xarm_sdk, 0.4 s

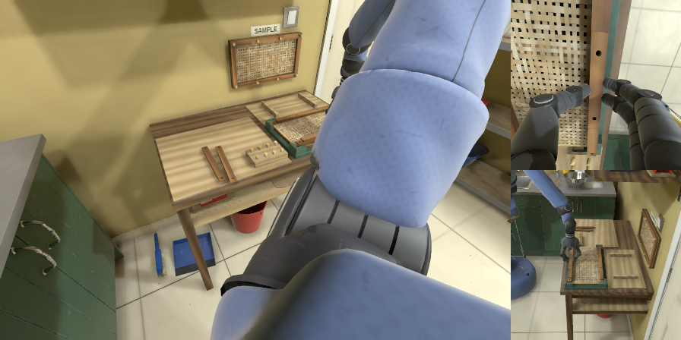R 163 -977 74, 0 0 -100, -81 59 0, 19, tips 0 -21 176, 15 20 177, -15 21 178. Base. Head -63 42. Camera 89 -84 583, 34 -66 -67, -89 -45 0
arm.set_servo_cartesian([163.0, -977.0, 74.0, 179.8, 0.2, -126.2])
arm.set_gripper_position(104)
arm.move_thumb(0.0, -20.7, 176.1)
arm.move_index(15.2, 20.4, 177.5)
arm.move_middle(-15.2, 20.6, 177.5)
base.move(0.0, 0.0, 0.0)
head.move(-62.9, 41.8)

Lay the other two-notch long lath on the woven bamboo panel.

arm.set_servo_cartesian([165.3, -977.5, 61.8, 179.0, 0.0, -126.6])
arm.set_gripper_position(22)
arm.move_thumb(0.0, -7.2, 171.3)
arm.move_index(15.2, 8.9, 173.7)
arm.move_middle(-15.2, 9.8, 173.9)
